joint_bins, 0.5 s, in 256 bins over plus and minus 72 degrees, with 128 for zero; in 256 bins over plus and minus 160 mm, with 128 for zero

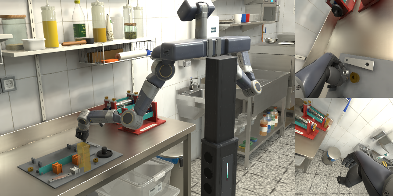R joints 100 53 -33 115 74 -114 -13, 282 -460 361, 0 0 -100, 100 0 0, 39, tips 15 20 125, 21 74 125, 4 75 126, -12 74 122, -28 76 109. L joints 69 38 -49 54 57 -55 -70, 506 498 24, 8 19 -98, -91 42 1, 5, tips 15 -32 124, 16 -60 125, 7 -44 73, -10 -40 65, -22 -39 59. Torso joints 784. Base. Camera -1162 1144 768, 80 -54 -26, -56 -83 -3

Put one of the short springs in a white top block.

128 128 128 128 128 128 128 105 128 128 128 128 128 128 128 128 128 128 128 128 128 128 128 132 130 123 151 122 114 146 0 129 125 127 128 130 127 128 128 125 128 128 125 128 128 126 129 128 128 128
